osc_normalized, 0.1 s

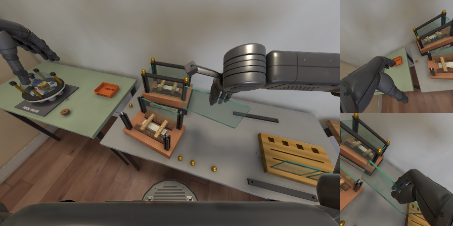R 380 -161 332, 2 -2 -100, 95 -32 2, 0, tips 16 38 124, 21 54 126, 4 52 124, -13 48 122, -28 49 109. L 372 358 473, 0 0 -100, -100 0 0, 96, tips 15 12 123, 21 -106 124, 4 -106 125, -13 -107 122, -28 -104 102. Base. Head 0 51. Camera 70 1 650, 62 0 -79, 0 -100 0

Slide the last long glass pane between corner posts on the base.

[0.000, 0.174, 0.005, 0.004, 0.001, -0.009, 1.00, 0.000, 0.000, 0.000, 0.000, 0.000, 0.000, 0.000, 0.000, 0.000, 0.000, 0.000, 0.000, 0.000, 0.000, 0.000, 0.000, 0.002, -0.001, 0.000, 0.000, 0.000, -1.00, 0.000, 0.000, 0.000, 0.000, 0.000, 0.000, 0.000, 0.000, 0.000, 0.000, 0.000, 0.000, 0.000, 0.000, 0.000, 0.000, 0.000, 0.000, 0.000, 0.000]
